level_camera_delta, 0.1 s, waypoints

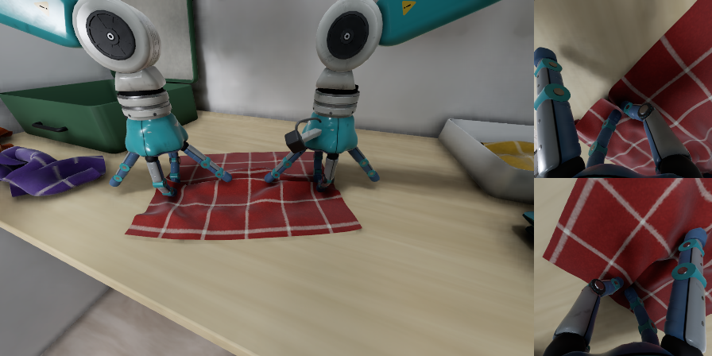R 97 202 285, 0 100 0, 0 0 100, 8, tips 0 -9 124, 94 0 111, 0 12 124, -96 0 109. L -167 203 277, 0 100 0, -7 0 100, 3, tips 0 5 123, 96 0 109, 0 -12 123, -97 0 108. Base. Head 4 34. Camera 1016, 0 56 83, 100 0 0

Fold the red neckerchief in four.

R500503500500500500492t500525481i497500502m500466473r505500504 L499503500500500500497t500488493i500500500m500517490r502500501 B499500500 E500495
